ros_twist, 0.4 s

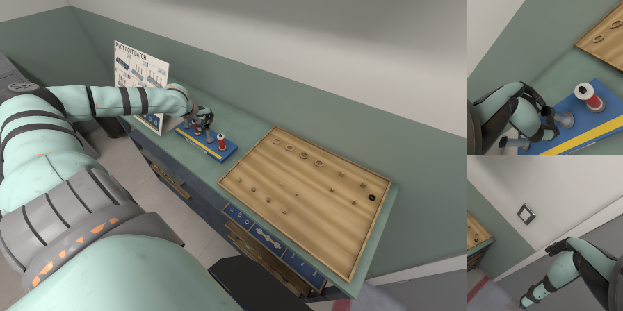R 406 -351 507, 0 0 -100, 100 0 0, 81, tips 13 -10 103, 18 89 104, 3 90 105. L 427 498 93, -2 -1 -100, -98 -20 2, 13, tips 15 -21 91, 14 -57 91, 6 -37 62. Base. Head 40 47. Camera 98 51 581, 45 44 -77, 64 -76 -6

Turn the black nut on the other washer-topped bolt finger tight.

right_twist: {linear: {x: -0.001, y: 0.001, z: 0.001}, angular: {x: 0.00, y: 0.00, z: 0.00}}
right_gripper: {position: 0.081}
right_thumb: {thumb_x: 0.000, thumb_y: 0.000, thumb_z: 0.000}
right_index: {index_x: 0.000, index_y: 0.000, index_z: 0.000}
right_middle: {middle_x: 0.000, middle_y: 0.000, middle_z: 0.000}
left_twist: {linear: {x: 0.001, y: 0.002, z: 0.002}, angular: {x: 0.01, y: -0.03, z: 0.57}}
left_gripper: {position: 0.013}
left_thumb: {thumb_x: 0.000, thumb_y: 0.000, thumb_z: 0.000}
left_index: {index_x: 0.000, index_y: 0.000, index_z: 0.000}
left_middle: {middle_x: 0.000, middle_y: 0.000, middle_z: 0.000}
cmd_vel: {linear: {x: 0.000, y: 0.000}, angular: {z: 0.000}}
head: {pan: 0.00, tilt: 0.00}
